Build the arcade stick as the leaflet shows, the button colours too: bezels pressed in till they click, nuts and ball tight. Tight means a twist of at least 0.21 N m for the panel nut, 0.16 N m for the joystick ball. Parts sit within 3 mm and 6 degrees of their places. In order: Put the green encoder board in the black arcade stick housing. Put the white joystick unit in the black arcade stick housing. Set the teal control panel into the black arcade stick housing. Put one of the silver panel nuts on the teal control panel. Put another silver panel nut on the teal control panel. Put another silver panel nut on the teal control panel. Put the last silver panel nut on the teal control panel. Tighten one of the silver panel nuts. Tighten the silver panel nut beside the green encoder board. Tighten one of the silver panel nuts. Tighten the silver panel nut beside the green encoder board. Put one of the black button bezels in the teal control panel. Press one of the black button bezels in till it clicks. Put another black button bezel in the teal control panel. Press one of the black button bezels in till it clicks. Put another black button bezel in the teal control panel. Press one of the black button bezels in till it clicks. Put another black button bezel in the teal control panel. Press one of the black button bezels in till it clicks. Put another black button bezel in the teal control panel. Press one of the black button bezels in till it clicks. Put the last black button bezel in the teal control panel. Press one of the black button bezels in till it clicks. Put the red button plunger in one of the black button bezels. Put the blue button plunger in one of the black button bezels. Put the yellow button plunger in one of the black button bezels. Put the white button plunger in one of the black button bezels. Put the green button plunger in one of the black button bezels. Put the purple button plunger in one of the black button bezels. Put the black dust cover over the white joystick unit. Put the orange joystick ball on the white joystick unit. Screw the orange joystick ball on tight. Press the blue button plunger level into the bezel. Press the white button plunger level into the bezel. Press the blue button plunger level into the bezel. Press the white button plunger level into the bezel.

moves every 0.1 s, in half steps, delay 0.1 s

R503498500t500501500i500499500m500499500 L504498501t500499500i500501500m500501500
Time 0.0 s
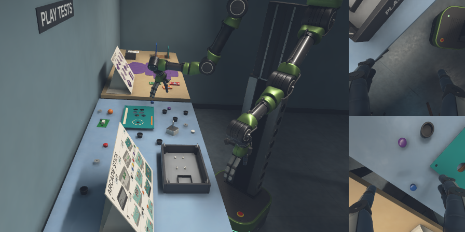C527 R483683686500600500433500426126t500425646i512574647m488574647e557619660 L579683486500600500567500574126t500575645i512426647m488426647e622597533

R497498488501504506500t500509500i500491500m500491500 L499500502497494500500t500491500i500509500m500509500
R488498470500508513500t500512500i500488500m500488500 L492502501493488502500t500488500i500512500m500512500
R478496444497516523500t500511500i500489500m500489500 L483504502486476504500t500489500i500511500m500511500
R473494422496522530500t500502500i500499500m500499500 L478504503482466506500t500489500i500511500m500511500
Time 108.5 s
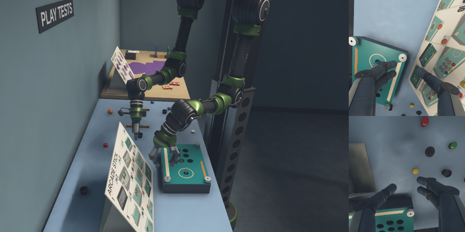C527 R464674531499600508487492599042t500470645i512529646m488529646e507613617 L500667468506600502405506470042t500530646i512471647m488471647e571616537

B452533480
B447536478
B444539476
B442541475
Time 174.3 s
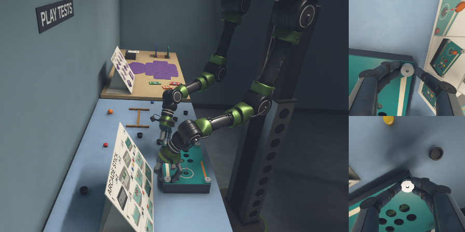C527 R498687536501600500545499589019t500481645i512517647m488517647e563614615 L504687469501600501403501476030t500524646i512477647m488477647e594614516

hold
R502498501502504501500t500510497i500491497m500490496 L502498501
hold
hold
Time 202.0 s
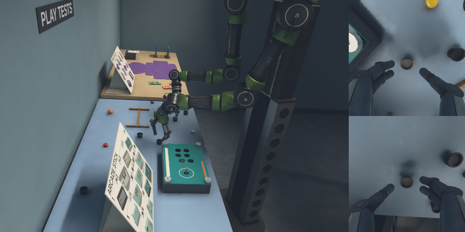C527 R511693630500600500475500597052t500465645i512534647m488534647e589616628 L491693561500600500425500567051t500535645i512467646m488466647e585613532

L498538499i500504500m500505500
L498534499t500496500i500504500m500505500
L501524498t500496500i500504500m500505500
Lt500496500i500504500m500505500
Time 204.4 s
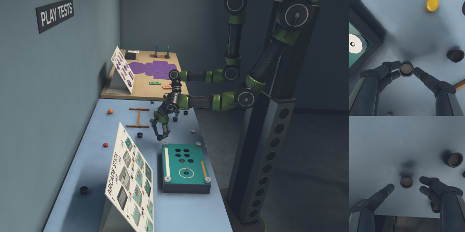C527 R511693630500600500475500597052t500465645i512534647m488534647e589616628 L491690559500600500425500566025t500522645i512480646m488480647e586613532

L555420406t500489497i500507498m500510497
L563434392t500488496i500508497m500511496
L568450383
L570464377
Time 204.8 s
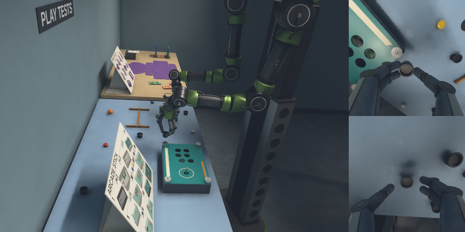C527 R511693630500600500475500597052t500465645i512534647m488534647e589616628 L501676542499600500425499566024t500521645i512480646m488480646e601616527

L573476376
L572484378
L568492383
L562500393
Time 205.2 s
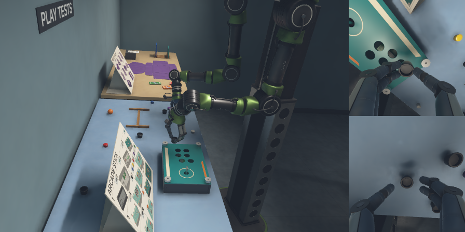C527 R511693630500600500475500597052t500465645i512534647m488534647e589616628 L512673522499600500425499566024t500521645i512480646m488480646e611617526

L551506413
L540510434
L526512457
L517512472
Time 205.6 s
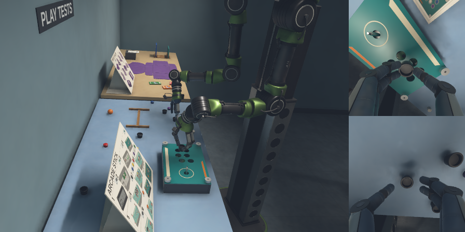C527 R511693630500600500475500597052t500465645i512534647m488534647e589616628 L519674511500600501425499566024t500521645i512480646m488480646e614617527

L508508486
hold
hold
hold
hold
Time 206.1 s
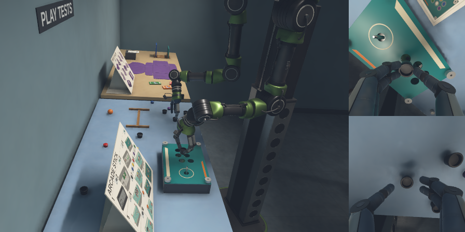C527 R511693630500600500475500597052t500465645i512534647m488534647e589616628 L520675508500600500425500566024t500521645i512480646m488480646e614617527

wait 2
L502518497
L502538491
L502548491
L502544494
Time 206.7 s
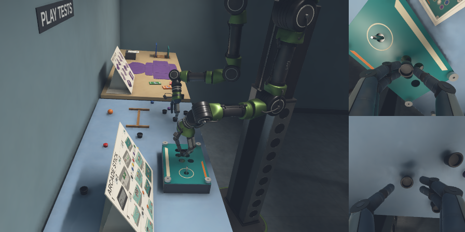C527 R511693630500600500475500597052t500465645i512534647m488534647e589616628 L520680507500600500425500566024t500521645i512480646m488480646e613617526

L501532498
L503524500
L502518501
L502514501
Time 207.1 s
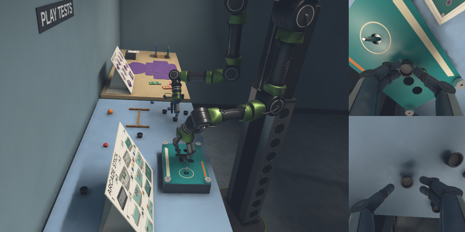C527 R511693630500600500475500597052t500465645i512534647m488534647e589616628 L520685507500600500425500566024t500521645i512480646m488480646e613617526

L502510501
hold
hold
hold
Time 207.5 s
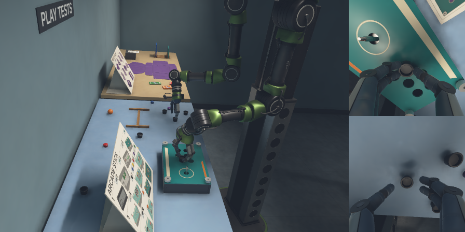C527 R511693630500600500475500597052t500465645i512534647m488534647e589616628 L520686507500600500425500566024t500521645i512480646m488480646e613617526

L503498500
Li500508498m500512496
L503500500t500494498i500504499m500506498
L503506500t500499500i500501500m500501500
L502508501t500502500i500499500m500498500
Lt500503500i500497500m500497500
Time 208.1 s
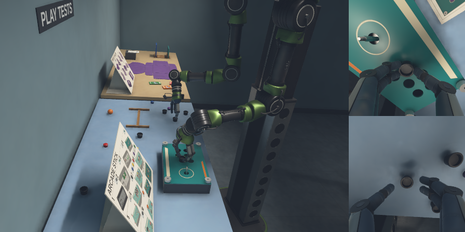C527 R511693630500600500475500597052t500465645i512534647m488534647e589616628 L520687507500600500425500566026t500523645i512479646m488479647e613617526

L500502500t500503500i500496500m500496500
Lt500503500
Lm500497500
Li500498500m500498500
L502498501t500501500m500498500
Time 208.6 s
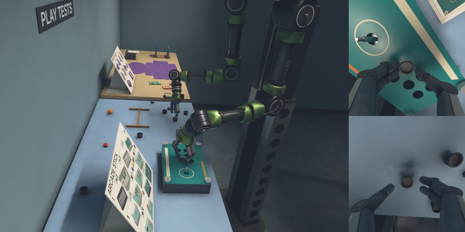C527 R511693630500600500475500597052t500465645i512534647m488534647e589616628 L520687507500600500425500566035t500527645i512475646m488475647e612617526

L500490503i500498500
L495482506
L483482518t500501500
L470488528
L472500526
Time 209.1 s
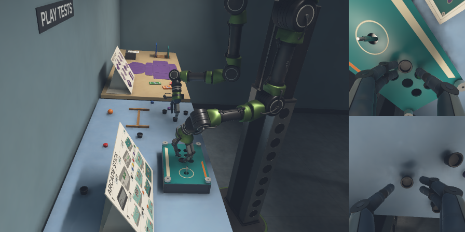C527 R511693630500600500475500597052t500465645i512534647m488534647e589616628 L518685508500600500425500566037t500527645i512474646m488474647e611617526

R500500500 L482508516
L494512508
L500512503
hold
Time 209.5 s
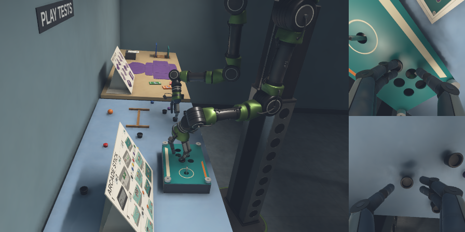C527 R511693630500600500475500597052t500465645i512534647m488534647e588616628 L515686511500600500425500566037t500528645i512474646m488474647e609617525

hold
hold
Li500500501
hold
hold
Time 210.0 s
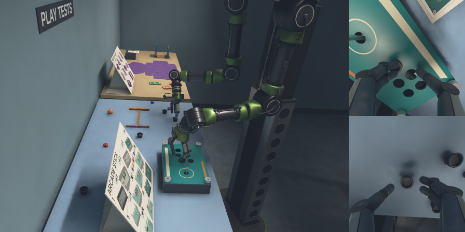C527 R511693630500600500475500597052t500465645i512534647m488534647e588616628 L515687511500600500425500566037t500528645i512473646m488473646e609617525

R507514501500502500500t500505500i500495500m500494500 L503490500t500507501i500491501m500491501
R511528499 L501476498t500507500i500490500m500490500
R511538499501502498500i500495500 L492464481502504501500i500490500m500491500
R508534499t500505500i500495500m500494500 L481460459500510500500i500497500m500497500
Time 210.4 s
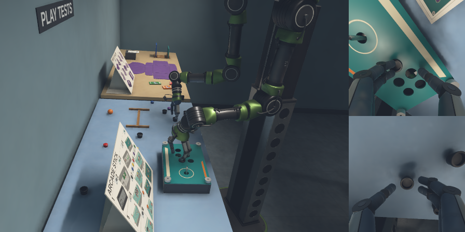C527 R512697630500600500476500597043t500469645i512530647m488529647e588616628 L515684511500600500425500566052t500534645i512465647m488465647e609617525

Rt500505500i500495500m500494500 L469456437500514500500m500501500
R503510500i500495500m500494500 L461452423500516500500t500501500i500502500
Rt500505500i500495500m500494500 L461450418500516500500
Rt500504500i500495500m500494499 L462452419500516500500
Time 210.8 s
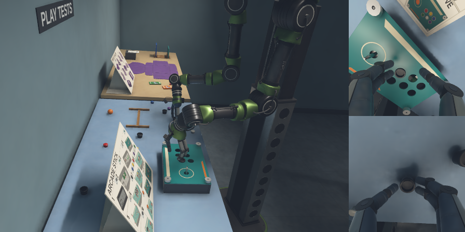C527 R512700630501600500476500597033t500474645i512525647m488523647e588616628 L509677499500600500431500572052t500535645i512465647m488466647e600616521

Rt500504500i500495500m500494499 L468460434500514500500
Rt500499500i500495500m500499500 L476468450500514500500
Rt500499500i500495500 L487480472
Rt500503499i500499499m500498499
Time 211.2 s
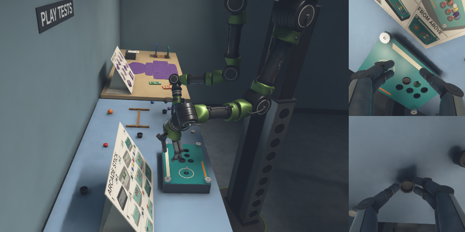C527 R512700630500600500476500597029t500475646i512520647m488521647e588616628 L504671490500600500437500577052t500535645i512466647m488466647e592614516

Rt500509498i500497499m500494498
Rt500510497i500497498m500493498 L503498500
Rt500507498m500495499
Rt500507498i500494498m500493498
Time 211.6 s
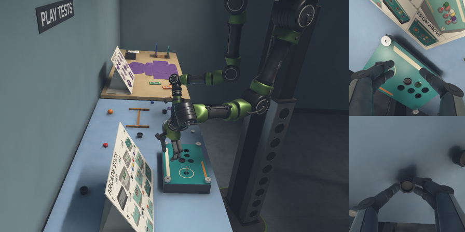C527 R513700630500600500476500597026t500478645i512521646m488520647e588616628 L504671490500600500437500578052t500535645i512466647m488466647e592614515

Rt500508498i500493498m500492498
R502498501
R502484501
R502470494
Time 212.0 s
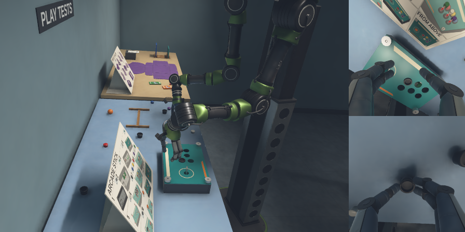C527 R512699630501600500476500597026t500478645i512521646m488520647e588616628 L504671489500600500437500578052t500535645i512466647m488466647e592614515

R506464467
R512470433
R517474401
R519474380
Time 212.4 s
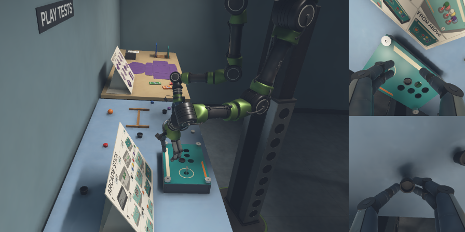C527 R513695624500600501476499597026t500478645i512521646m488520647e591616628 L504671490500600500437500578052t500535645i512466647m488466647e592614515

R521472368t500509497i500492498m500491497
R522472364t500511497i500491498m500490497
R523472362t500512496i500490497m500489496
R523472362
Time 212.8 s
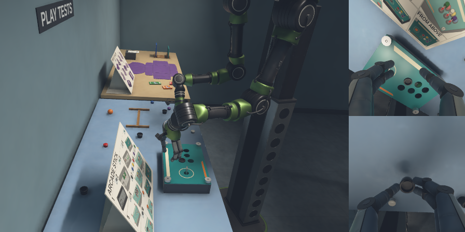C527 R517690600500600502476499597025t500478645i512520646m488520647e595615635 L504671489500600500437500578052t500535645i512466647m488466647e592614515

R523472362i500491497
R521472361m500490497
R521472361
R521472361
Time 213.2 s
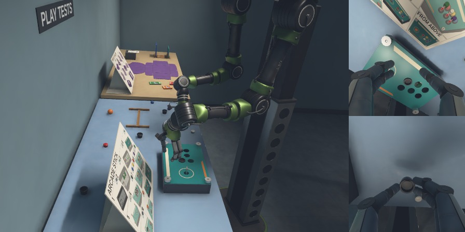C527 R520685578500600501476499597025t500478645i512520646m488519646e589616638 L504671489500600500437500578052t500535645i512466647m488466647e592614515

R521472361
R521470361
R520470363
R522470364
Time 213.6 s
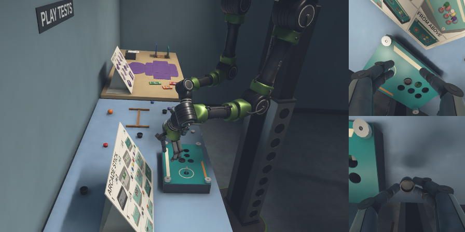C527 R523682558500600501476499597025t500478645i512520646m488519646e582617635 L504671489500600500437500578052t500535645i512466647m488466647e592614515

R521472371
R519474383
R516480406
R512484428
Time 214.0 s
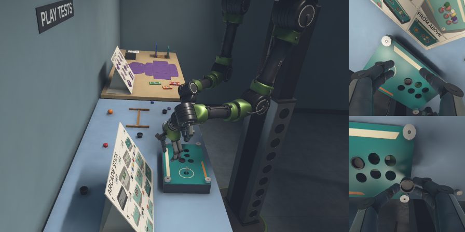C527 R526678537500600501476499597025t500478645i512520646m488519646e573617625 L504671489500600500437500578052t500535645i512466647m488466647e592614515

R507488452t500508498i500494498m500493498
R507492469
R505496484
Rt500508498
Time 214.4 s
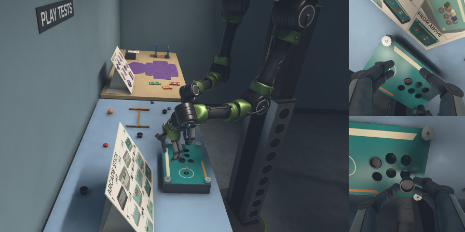C527 R527676528500600501476500597026t500478645i512520646m488520647e569616618 L504671489500600500437500578052t500535645i512466647m488466647e592614515

hold
R502498501
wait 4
R501498506
hold
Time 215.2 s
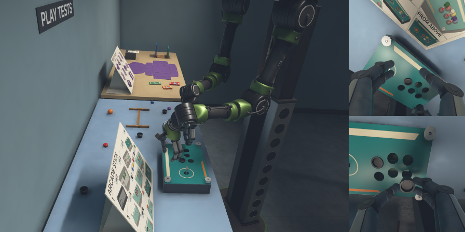C527 R527676528500600500476500597026t500477645i512520646m488520647e569616618 L504671489500600500437500578052t500535645i512466647m488466647e592614515

hold
hold
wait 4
R497518500
R492536497
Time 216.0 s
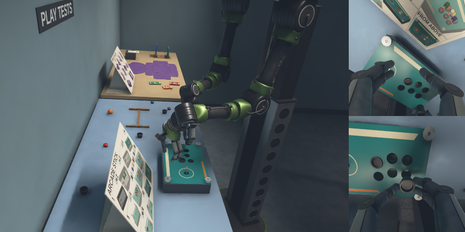C527 R527676528500600500476500597026t500477645i512520646m488520647e569616618 L504671489500600500437500578052t500535645i512466647m488466647e592614515

R492546497
R496544499
R499532502
R500524503
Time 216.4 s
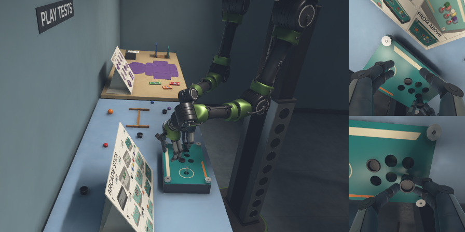C527 R526683528501600500476500597026t500477645i512520646m488520647e568615617 L504671489500600500437500578052t500535645i512466647m488466647e592614515

R502516501
R502514501
hold
hold
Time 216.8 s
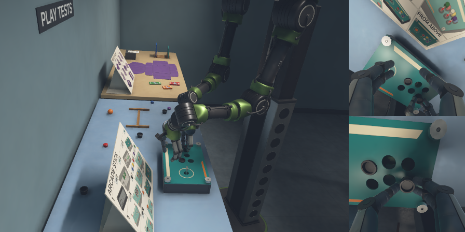C527 R526686528500600500476500597026t500477645i512520646m488520647e568615616 L504671489500600500437500578052t500535645i512466647m488466647e592614515

hold
hold
R502504501t500504499i500497499m500496499
R502508501t500499500i500499500m500499500
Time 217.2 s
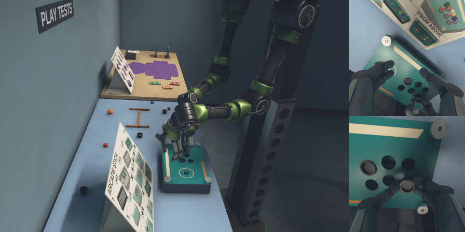C527 R526686528500600500476500597026t500477645i512520646m488520647e568615616 L504671489500600500437500578052t500535645i512466647m488466647e592614515

R502508501t500498500i500502500m500502500
Rt500497500i500503500m500503500
Rt500497500i500504500m500504500
hold
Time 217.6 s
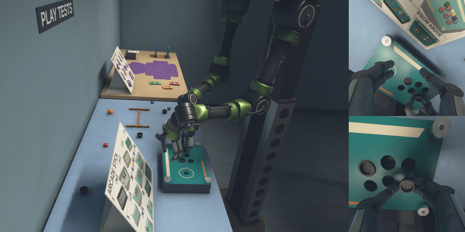C527 R526687528500600500476500597030t500475645i512522646m488521647e568615616 L504671489500600500437500578052t500535645i512466647m488466647e592614515

Rt500499500i500503500m500504500
hold
R502494501
R503486500i500501500
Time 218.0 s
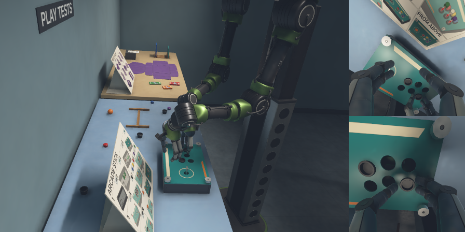C527 R526687528500600500476500597036t500473645i512526646m488526647e568615616 L504671489500600500437500578052t500535645i512466647m488466647e592614515

R506482487
R511484467t500499500
R511494460
R509504469
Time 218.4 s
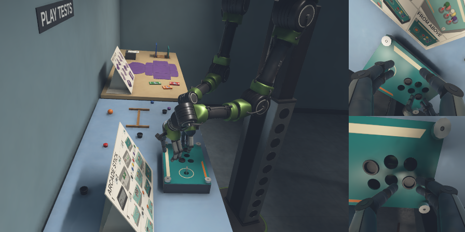C527 R526685525500600500476500597037t500473645i512526646m488526647e567615614 L504671489500600500437500578052t500535645i512466647m488466647e592614515

R505510484
R502512494
hold
R502506501
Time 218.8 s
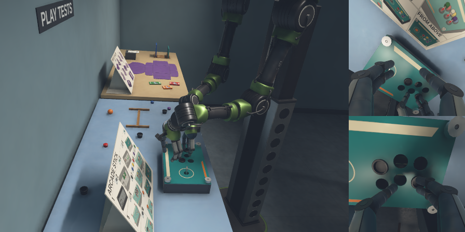C527 R527686521500600501476500597038t500472645i512527646m488527647e566614611 L504671489500600500437500578052t500535645i512466647m488466647e592614515

hold
hold
hold
R503492502t500493500i500508500m500508500 L502480494
R502476504i500510500m500509500 L506458487
